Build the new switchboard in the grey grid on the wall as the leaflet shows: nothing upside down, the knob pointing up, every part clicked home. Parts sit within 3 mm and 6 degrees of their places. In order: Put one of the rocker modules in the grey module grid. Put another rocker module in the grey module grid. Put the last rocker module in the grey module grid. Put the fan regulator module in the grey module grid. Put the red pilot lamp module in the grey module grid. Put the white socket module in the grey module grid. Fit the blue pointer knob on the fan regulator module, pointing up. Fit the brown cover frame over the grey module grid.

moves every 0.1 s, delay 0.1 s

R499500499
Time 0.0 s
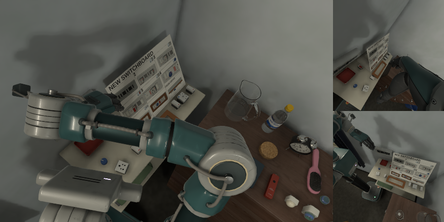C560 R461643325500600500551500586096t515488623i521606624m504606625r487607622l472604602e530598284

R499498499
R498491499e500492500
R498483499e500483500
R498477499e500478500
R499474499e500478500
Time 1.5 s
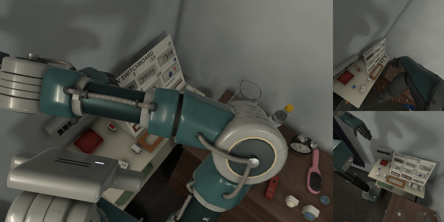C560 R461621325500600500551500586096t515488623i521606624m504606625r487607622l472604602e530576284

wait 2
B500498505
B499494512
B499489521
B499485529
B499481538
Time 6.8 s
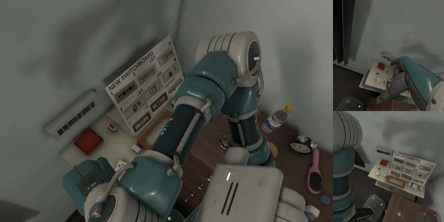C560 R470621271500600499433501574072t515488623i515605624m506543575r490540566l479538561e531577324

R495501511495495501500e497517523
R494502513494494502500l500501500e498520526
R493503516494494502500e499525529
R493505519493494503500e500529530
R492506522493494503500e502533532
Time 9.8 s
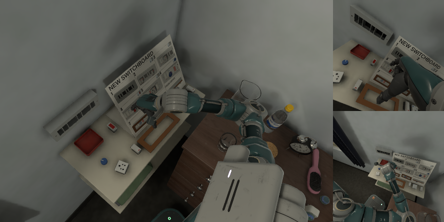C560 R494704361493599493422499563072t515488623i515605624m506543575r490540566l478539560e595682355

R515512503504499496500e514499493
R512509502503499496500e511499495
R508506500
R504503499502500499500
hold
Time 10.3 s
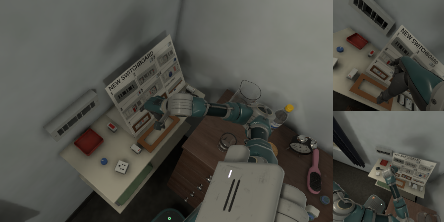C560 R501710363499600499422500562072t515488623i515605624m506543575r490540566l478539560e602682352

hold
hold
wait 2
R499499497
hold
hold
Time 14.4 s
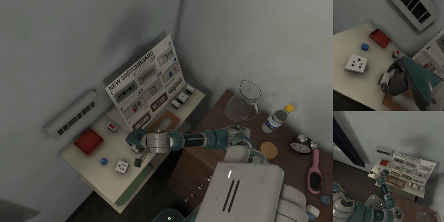C560 R485743343499600500420499559026t515519624i516576625m506544574r490540565l479539559e587705341

hold
Rt500498500i500501500
Ri500499500
Rt500501500
Rt500504500i500497500
R499500499t500509500i500492500
R498500500500501500500t500512500i500488500
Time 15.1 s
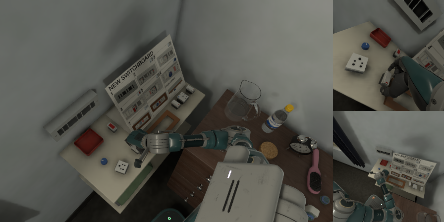C560 R485744343500600500420500559034t515513624i515581625m506544574r490540566l478539560e587705340

Rt500511500i500488500
Rt500499500i500497500
Rt501506499i501492499m500500499r500500499l501500499
Rt501515496i502485496m500500497r500500497l501500497
Rt502522495i503480495
Rm500500497r500500497l501500497
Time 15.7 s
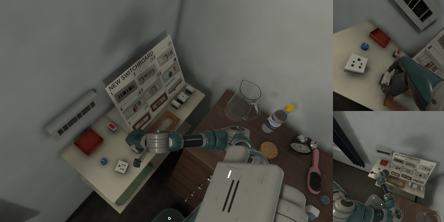C560 R484744343500600500420500560025t515519624i515573625m506544572r490540564l479539558e587706340

Rt501523495i502478495m500500497r500500497l501500497
Rt502523495m500500497
Rm500500497r500500497l500500498
Ri503478494m500500497r500500497l500500498
R500499498
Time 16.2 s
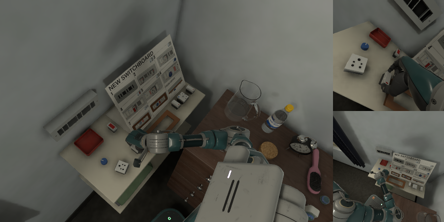C560 R484744343500600500420500560024t515519624i514573626m506544568r490540560l479539554e587706340

R500496498t502522495m500500497r500501498l500501498
R500493498501500501500
R499487498505500505500
R497481497508500509500m500501498r499501499l500501499
R493475494511500513500
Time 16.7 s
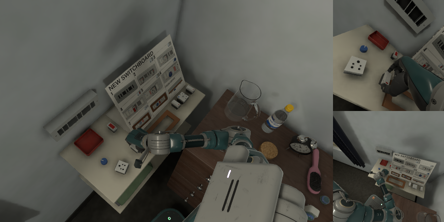C560 R484740343495600504420493560024t515519624i515573625m506544565r491541558l479540552e588705340

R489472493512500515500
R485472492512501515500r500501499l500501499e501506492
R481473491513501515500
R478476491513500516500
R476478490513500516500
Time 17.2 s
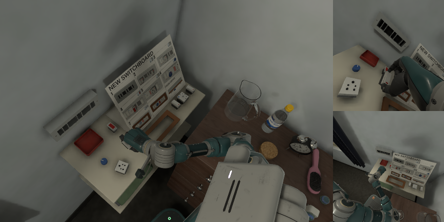C560 R476725340468591525428459556025t515519624i515573625m506545563r490542556l478542551e589709336

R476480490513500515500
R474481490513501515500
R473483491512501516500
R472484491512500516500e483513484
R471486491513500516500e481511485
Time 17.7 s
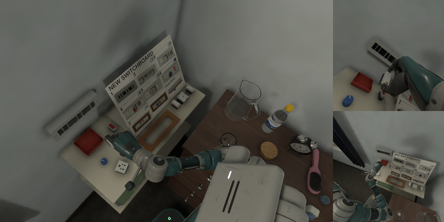C560 R461714337444571544445429544025t515519624i515573625m506545563r490542556l478542551e582717325

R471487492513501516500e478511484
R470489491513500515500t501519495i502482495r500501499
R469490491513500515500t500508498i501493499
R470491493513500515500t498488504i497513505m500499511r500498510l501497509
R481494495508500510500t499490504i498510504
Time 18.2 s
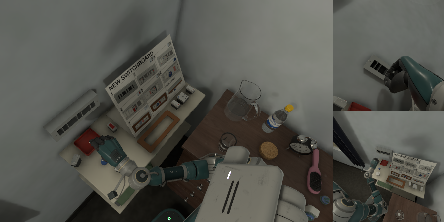C560 R444706333428541557469409526000t516540620i517552621m506545563r490543556l478542551e569723317

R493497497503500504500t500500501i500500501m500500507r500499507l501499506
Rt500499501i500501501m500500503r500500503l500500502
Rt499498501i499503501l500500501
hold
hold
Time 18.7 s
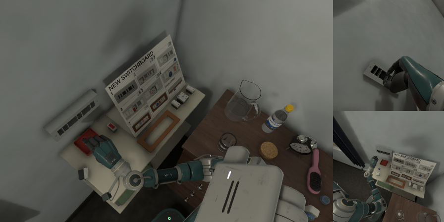C560 R441705332426533559475406522006t515532624i516561625m506543574r490540566l479539559e565723316

Rt500499500i500501500
Rt501497500i500503500
R499501497497500500500t501492500i500508500
R499503495492501499500t500487500i499514500
R498507493487502498500t500483500i500517500
R497510491484502497500t500485500i500514500
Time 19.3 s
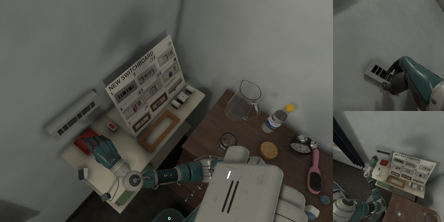C560 R441706332427537557474407527018t515524624i515570625m506543574r490540566l479539560e564724314

R496511491483502497500
R496512491483502497500t500496500
R496511491483502497500
R496512491483502497500
R496512490482502498500e490502488
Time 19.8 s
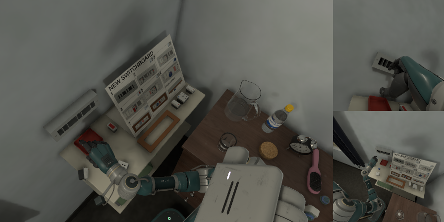C560 R439713327431557545471422555040t515509624i515584625m506543574r490540566l479539560e560727304

R496512491482502498500
R496512491483502497500
R496513491483502497500
R497513491483502497500
R497513491482502497500e489499498
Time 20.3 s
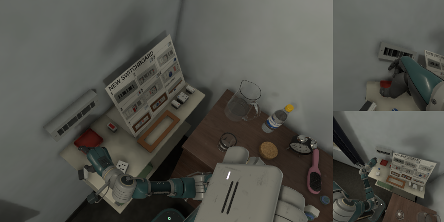C560 R437720322436572526469445578040t515509624i515584625m506543574r490540566l479539560e555728297

R496512491482502497500e489497507
R496512492483502497500e489497505
R496512492483502497500e490497504
R497512492483502497500e491497508
R497510493483502498500e491496513
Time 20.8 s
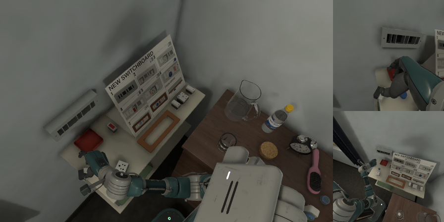C560 R435727317441581502470475592040t515509624i515584625m506543574r490540566l479539560e550727298

R498508495484502498500e492496515
R499505497488501498500e494496513
R499503498493501499500e497496511
Re498497511
hold
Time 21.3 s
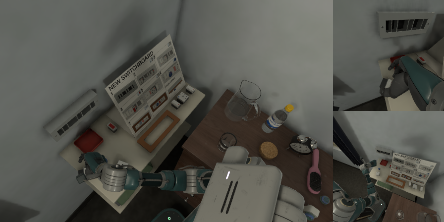C560 R434731315444581484472499596040t515509624i515584625m506543574r490540566l479539560e546725304

Re499498506
hold
hold
hold
hold
R500504498500500499500
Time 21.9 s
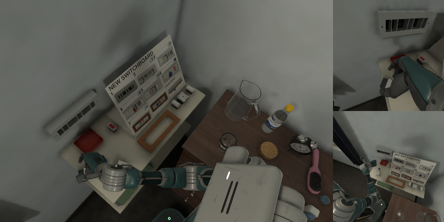C560 R434731314444581484472500596040t515509624i515584625m506543574r490540566l479539560e546724307

R500509499500501498500
R500516499501501497500
R500521498501502497500
R500521500501502497500
R500517502501502497500
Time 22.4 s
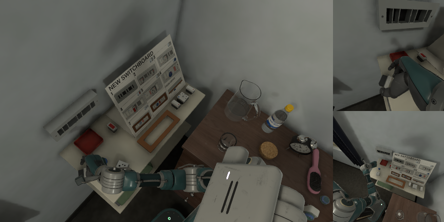C560 R434739314448584486474500597040t515509624i515584625m506543574r490540566l479539560e546724305

R500511502
R501507501
R501503501
R501501500500500499500
R500500499
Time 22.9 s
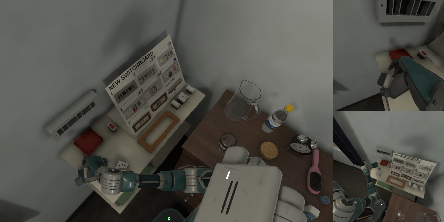C560 R434744316449585487475500597040t515509624i515584625m506543574r490540566l479539560e547725304

hold
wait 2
R501503499501501500500t500504500i500497500
R502508499t500510500i500491500m500500498r500500498l500500499
R502510499500501501500t500504500i500496500m500501500r500500499l501500500e504500502
R501509499t500498500i500502500m500500501r499500500l501500500
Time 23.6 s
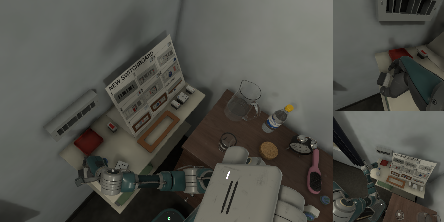C560 R434746316450586488476500597035t515513624i515581625m506543574r490540566l479539559e547725304

R500506499r500500501l500500501
Rt500497500
R500501499
hold
R500500499
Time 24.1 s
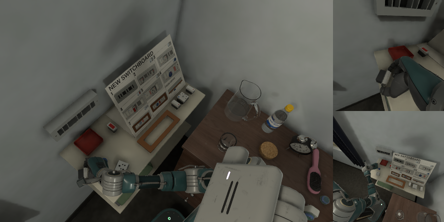C560 R435749316449585488477500597037t515511624i515583625m506543575r490540566l479539560e548725304

hold
Rt500503500i500497500
R499499499500501499500t500509500i500492500
R499498499500503499500t500512500i500488500
Rt500511500i500488500
Rt500503500i500499500
Rt501505499i501493499m500500499r500500499l500500499
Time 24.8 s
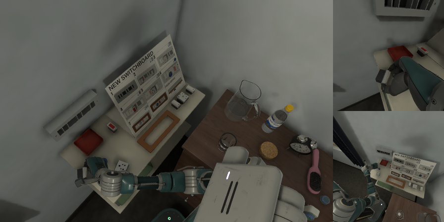C560 R434748316449586489479500598025t515519625i515575626m506543575r490540566l479539560e547725303

Rt501512497i502487497m500500497r500500497l501500497
Rt501516496i502482496
Rm500500497r500500497l501501497
Rt501518496i502482496m500500497r500500497l501500497
Rm500500497r500500497
Rm500500497r500500497l500500498
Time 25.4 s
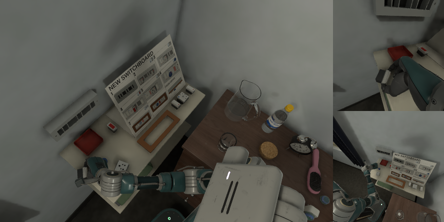C560 R434748316449586489479500598024t515520624i515574625m506543571r490540562l479539556e547725303

hold
Rm500500497r500501497l500500498
R500498499
R500496499501500500500m500500497l500501498
R500494498503497500500
R501492497506494499500m500501498r499501499
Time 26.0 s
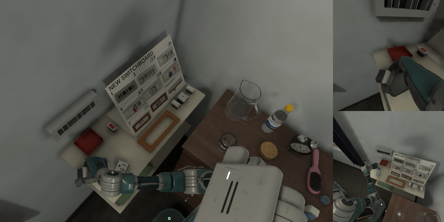C560 R434748316449586490479500598024t515520624i516574625m506543566r491541558l479539553e546725303

R502490498509490498500
R502489497511487498500m500501499l500501499
R503490497513486498500m500501499r500501499
R504490496513486498500
R505491495513486498500
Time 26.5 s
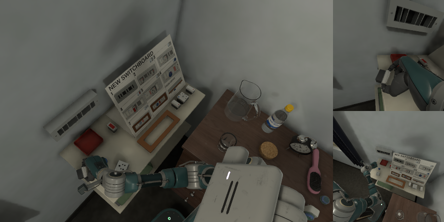C560 R435743316453588496461484591025t515520624i516574625m506545563r490542557l478541551e549724309

R505491495513486498500e508494520
R506492495513486498500e508494521
R506493494513486497500e509494519
R506494494513486497500e509493518
R507494494512486498500e509492518
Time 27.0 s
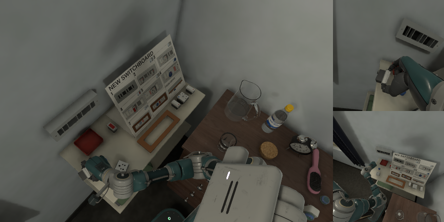C560 R439739314456590506439465571025t515520624i516574625m506545563r490542556l478541551e554721319

R507494494512486498500e510492518
R507494493513486498500e509491517
R507495493513486498500e508490517
R508496493513486497500e508490518
R508497493513486497500e508490518
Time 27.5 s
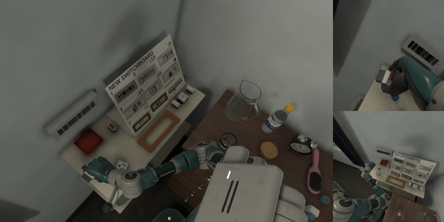C560 R443736312456588516423454543025t515520624i516574625m506545563r490542556l478541551e559717329

R508497493512486498500e508489517
R508497493512486498500t502518497r500501500e508488517
R509497493513486498500
R509498493513486498500
R509499493513486497500
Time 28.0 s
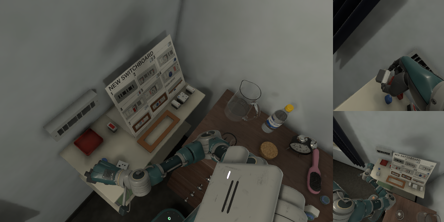C560 R448734309454585526414450510025t515520624i516574625m506545563r490543556l478541551e563711338

R508499494513486497500
R508499493512486497500
R509500493512486498500
R509500493513486498500
R509501493513486498500e502483516
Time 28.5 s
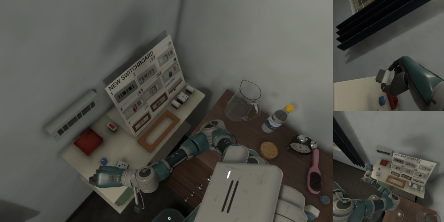C560 R452734307449579533414455476025t515520624i516574625m506545563r490543556l478541551e566704346

R509502494513486497500
R508503494513486497500
R508504494512487497500
R508505493512486498500
R508506494513486498500
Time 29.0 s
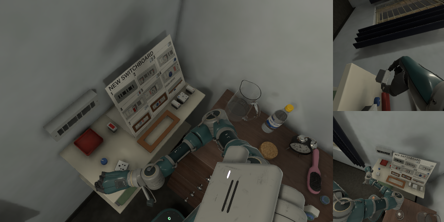C560 R457735305443573538423468445025t515520624i516574625m506545563r490543556l478541551e566696353

R507507495513486497500
R505508496513486497500
R503508497513486497500
R502507497512487497500
R501506497511488498500e488481510
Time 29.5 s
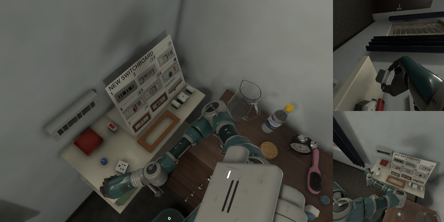C560 R460739303435565540439487421025t515520625i516574625m506545563r490543556l478541551e564688358

R501505498509490498500
R501503498505494499500
R500502499
R501502499
R500502498
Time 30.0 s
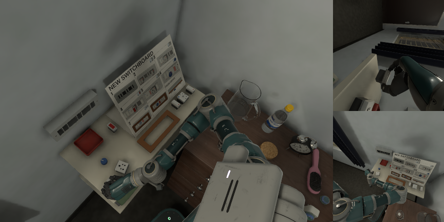C560 R461741303431561538451499413025t515520625i516574625m506545563r490543556l478541551e559682361

R500502498
hold
hold
hold
R500501499
R500502499
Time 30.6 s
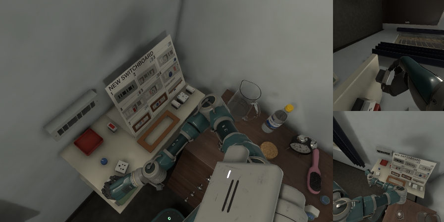C560 R461742303431561538451499413025t515520625i516574625m506545563r490543556l478541551e560683360

R500503498
R499503498
R499503498
R500503499
R500503499
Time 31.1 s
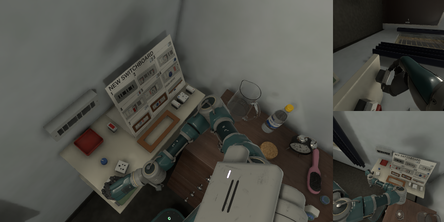C560 R461743303431561538451499413025t515520625i516574625m506545563r490543556l478541551e560684360

R500502499
R500502498
R500502498
R500502498
R500502499
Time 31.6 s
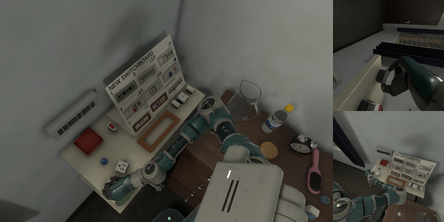C560 R461745303431561538451499413025t515520624i516574625m506545563r490543556l478541551e560685359

R500500499
hold
hold
hold
hold
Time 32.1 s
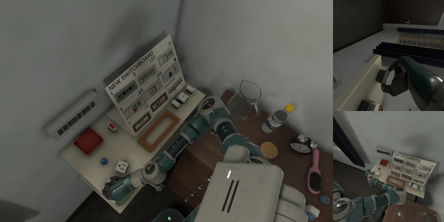C560 R461745303431561538451499413025t515520624i515574625m506545563r490543556l478541551e560685359

hold
R499497499
R498494500501498499500
R496492502501494500500
R494492504500489500500
R492493506500485500500
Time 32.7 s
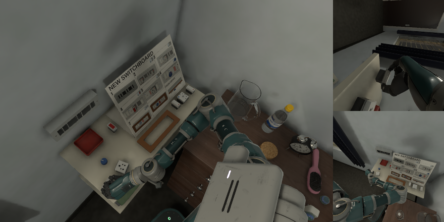C560 R460742303429561534457500410025t515520625i516574625m506545563r490543556l478541551e559682361

R490494507500483500500
R490497508500483500500
R490499508500483500500
R490501507500482500500
R490502507500482500500
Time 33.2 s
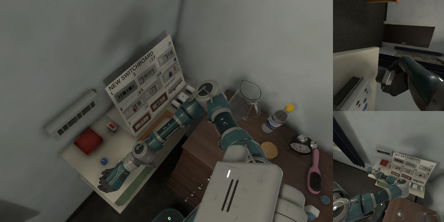C560 R454740307421561511486500401025t515520625i516574625m506545563r490543556l478541551e553669365

R491504507500483500500
R493505505500484500500
R496505502500489500500
R499504500500494500500
hold
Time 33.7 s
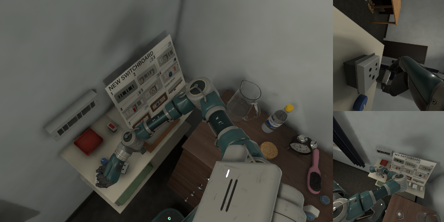C560 R450743310421560490513499401025t515520625i516574625m506545563r490543556l478541551e545665365

R500501499
R500501499
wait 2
R500500498
R500501498
R500502498
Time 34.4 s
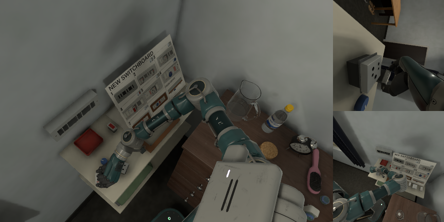C560 R451743310421560489514499401025t515520625i516574625m506545563r490543556l478541551e545665365

R500502499
R500502499
hold
R500502498
R500502498
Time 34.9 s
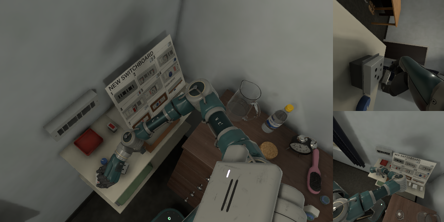C560 R451744310421560489514499401025t515520625i516574625m506545563r490543556l478541551e545666364

R500503499
R500500499t503518496
hold
hold
hold
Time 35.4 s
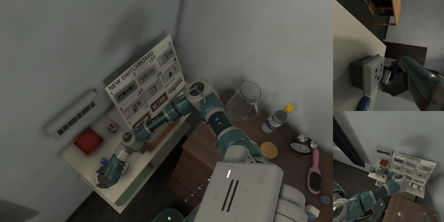C560 R451745310421560489514499401025t515520624i515574625m506545563r490543556l478541551e545666364

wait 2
R499500499t502512498i501488498
Rt500503500i500497500
R500499499t500499500i500501500
Rt500498500i500501500
Rt500498500i500502500
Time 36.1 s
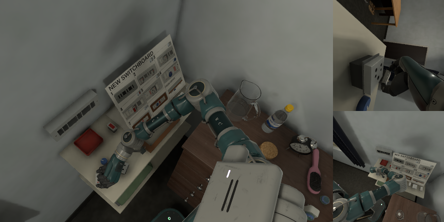C560 R451744310421560489514499401027t515518625i515576626m506545563r490543556l478541551e545666364

Rt500498500i500502500
Rt500494500i500506500m500499503r500499502l500499501
Rt500491500i500509500m500499507r500498504l501497503
R500500498i500507500m500498507r500499503l501498505
Rm500499507r500499506
Rm500500505l500500502
